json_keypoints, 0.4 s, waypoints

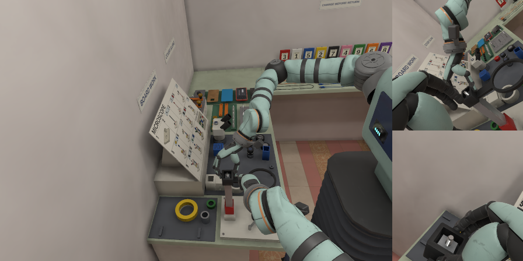R 503 -11 1051, -1 41 -91, 100 4 0, 30, tips 14 18 104, 18 60 105, 4 61 105. L 441 127 1126, 9 -26 -96, -31 91 -27, 40, tips 13 -13 104, 17 -66 106, 4 -66 105. Base. Camera 468 537 1681, 16 -77 -62, -99 -11 -12
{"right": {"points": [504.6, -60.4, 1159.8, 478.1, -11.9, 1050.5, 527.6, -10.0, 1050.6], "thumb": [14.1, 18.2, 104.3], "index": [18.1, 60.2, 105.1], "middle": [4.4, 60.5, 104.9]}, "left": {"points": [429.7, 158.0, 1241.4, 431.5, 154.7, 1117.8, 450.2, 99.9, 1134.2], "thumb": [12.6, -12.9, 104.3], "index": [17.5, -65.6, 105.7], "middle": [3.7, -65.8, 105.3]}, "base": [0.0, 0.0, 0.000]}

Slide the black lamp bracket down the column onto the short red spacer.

{"right": {"points": [504.3, -60.7, 1089.4, 485.0, -11.9, 980.1, 519.7, -10.5, 980.1], "thumb": [21.5, 68.4, 71.3], "index": [16.4, 23.5, 86.1], "middle": [4.3, 39.1, 95.9]}, "left": {"points": [429.8, 158.1, 1241.4, 431.7, 154.7, 1117.7, 450.3, 100.0, 1134.1], "thumb": [12.5, -12.5, 105.0], "index": [17.5, -65.4, 105.7], "middle": [4.0, -66.0, 105.3]}}
